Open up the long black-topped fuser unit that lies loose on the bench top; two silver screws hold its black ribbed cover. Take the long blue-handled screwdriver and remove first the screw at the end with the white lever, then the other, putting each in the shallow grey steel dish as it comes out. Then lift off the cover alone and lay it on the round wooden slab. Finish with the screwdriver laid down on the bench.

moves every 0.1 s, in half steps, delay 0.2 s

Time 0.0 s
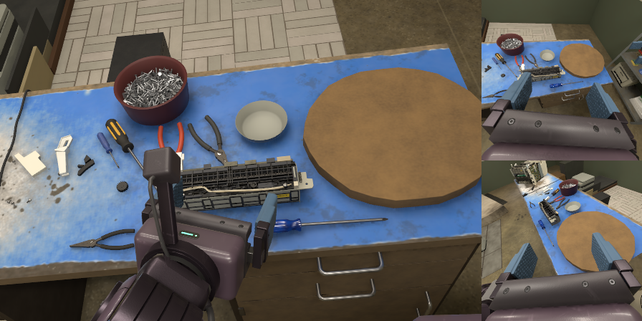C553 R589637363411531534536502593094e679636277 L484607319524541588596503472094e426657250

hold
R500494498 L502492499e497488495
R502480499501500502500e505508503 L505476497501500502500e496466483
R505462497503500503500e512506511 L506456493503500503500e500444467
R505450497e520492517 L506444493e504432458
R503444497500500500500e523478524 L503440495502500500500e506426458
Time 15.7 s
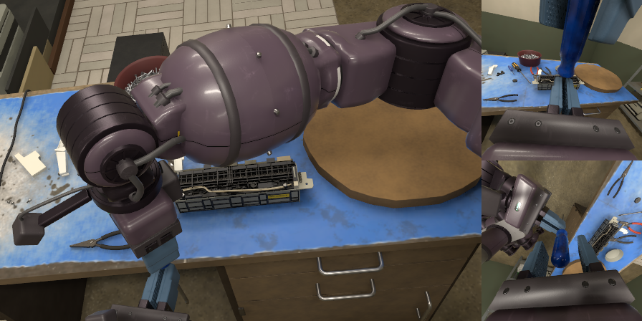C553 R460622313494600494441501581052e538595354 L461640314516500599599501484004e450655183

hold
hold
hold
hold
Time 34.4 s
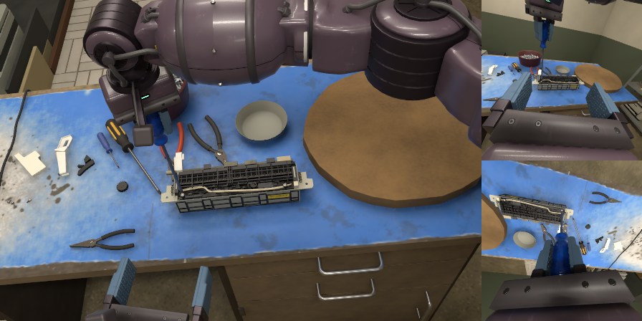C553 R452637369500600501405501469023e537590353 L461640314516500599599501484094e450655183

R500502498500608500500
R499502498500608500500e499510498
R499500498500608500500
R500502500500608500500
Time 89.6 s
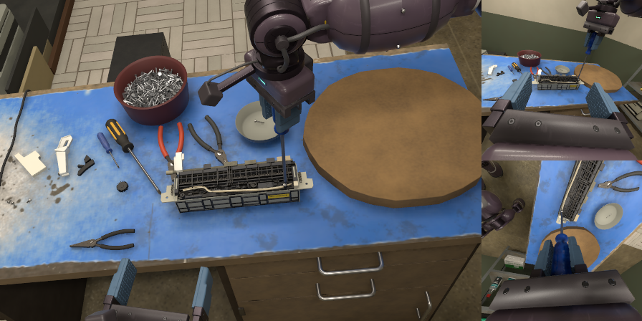C553 R500639370499600500436499577024e587587374 L461640314516500599599501484094e450654183

R504512499500388500500
R502512500500390498500
R502512500500390498500
R502512500500388498500
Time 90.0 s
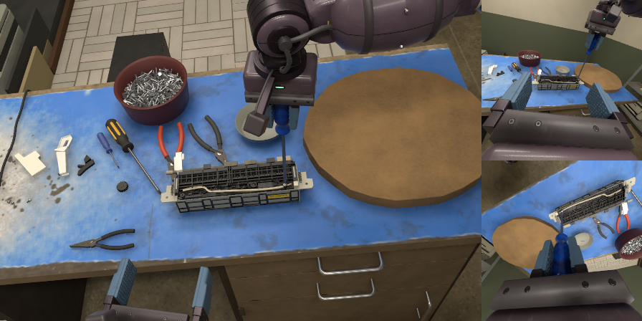C553 R501639370499600501400499506024e587587374 L461640314516500599599501484094e450655183

R502512500500388498500
R501512502500388498500
R501512502500388498500
R500514502500396498500
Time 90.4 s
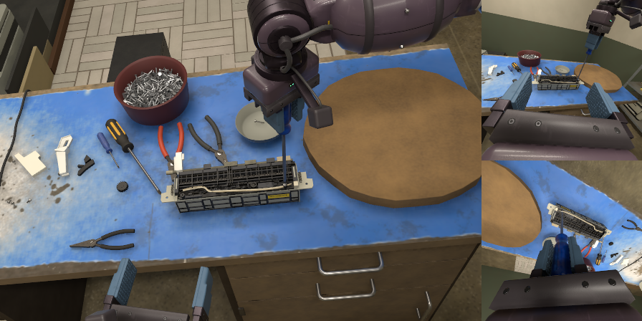C553 R501639370499600501427500432024e588587374 L461640314516500599599501484094e450655183

R500514500500434498500
hold
R501514502498494500500
hold
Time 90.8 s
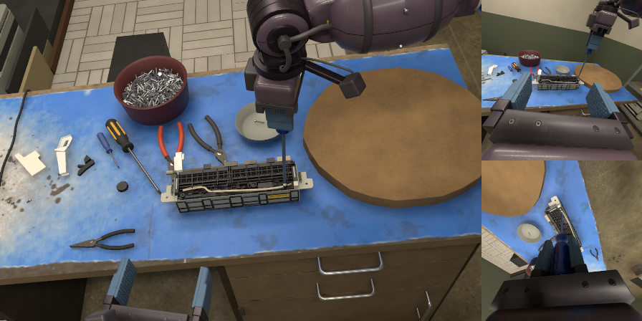C553 R501639371499600501477500403024e587587374 L461640314516500599599501484094e450655183

R500514502
R500512500
R500504500e500492500
R502496499500504500500
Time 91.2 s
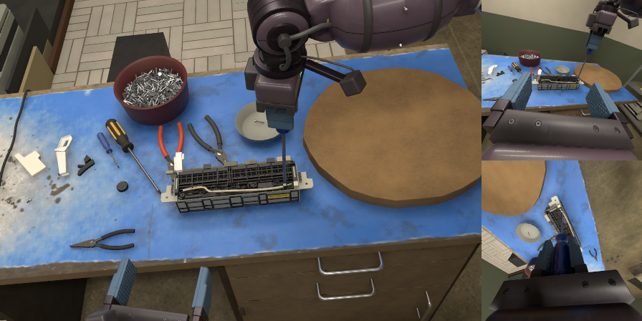C553 R501639371499600500477500403024e588588374 L461640314516500599599501484094e450655183

R500494498500542500500
R499494498500584500500
R498498500498604500500
R498502500498608500500
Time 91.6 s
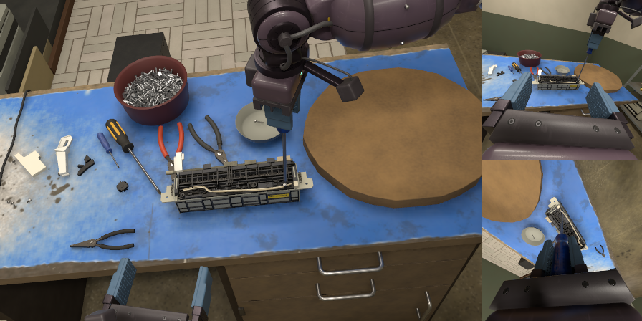C553 R501638371499600500457500410024e588586374 L460640314516500599599501484094e450655183

R498502500498608500500
R501500496500608502500
R500500498500608502500
R498502501498608500500e496496499
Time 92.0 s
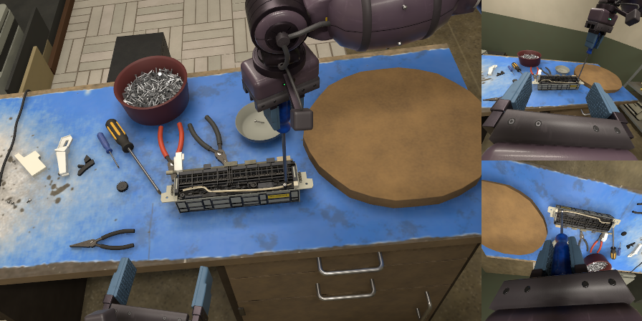C553 R501638371500600500409500459024e587587374 L461640314516500599599501484094e450655183

R496502501498608500500 L500502500
R496500499500608500500
R499500498500608500500
R501500502498608501500
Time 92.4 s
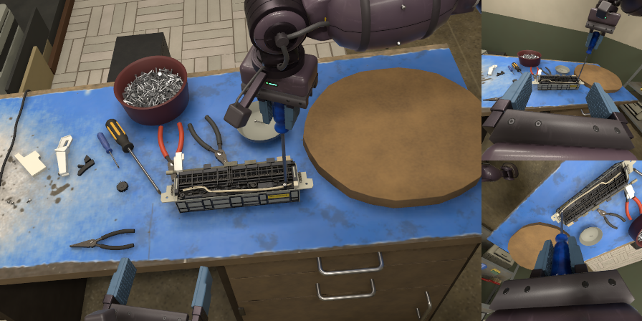C553 R500638371500600500408500538024e587586374 L460640314516500599599501484094e450654183

R501500504498608501500
R498500501500610500500
R499502498500608500500
R498502500500608500500e498494501
